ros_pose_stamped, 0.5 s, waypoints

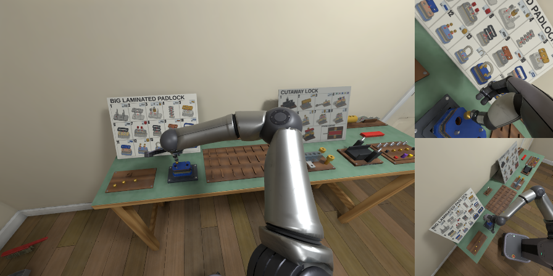R 546 -155 86, 1 1 -100, 90 -43 0, 18, tips 12 24 104, 20 55 105, 5 56 105, -8 34 55. Base. Head -32 40. Camera 120 -46 543, 65 -41 -64, -53 -85 0
pose: {position: {x: 0.5455, y: -0.1555, z: 0.0864}, orientation: {x: -0.845, y: -0.534, z: -0.004, w: 0.001}}
gripper: {position: 0.0183}
thumb: {thumb_x: 0.0124, thumb_y: 0.0244, thumb_z: 0.1038}
index: {index_x: 0.0204, index_y: 0.0549, index_z: 0.1051}
middle: {middle_x: 0.0054, middle_y: 0.0557, middle_z: 0.1049}
ring: {ring_x: -0.0080, ring_y: 0.0336, ring_z: 0.0553}
base: {forward: 0.0000, left: 0.0000, turn_left: 0.000}
head: {pan: -0.559, tilt: 0.697}

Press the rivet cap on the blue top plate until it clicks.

pose: {position: {x: 0.5571, y: -0.1037, z: 0.0906}, orientation: {x: -0.846, y: -0.533, z: -0.005, w: -0.001}}
gripper: {position: 0.0079}
thumb: {thumb_x: 0.0131, thumb_y: 0.0314, thumb_z: 0.1020}
index: {index_x: 0.0194, index_y: 0.0509, index_z: 0.1041}
middle: {middle_x: 0.0054, middle_y: 0.0515, middle_z: 0.1039}
ring: {ring_x: -0.0080, ring_y: 0.0336, ring_z: 0.0523}
base: {forward: 0.0002, left: 0.0002, turn_left: 0.001}
head: {pan: -0.556, tilt: 0.697}
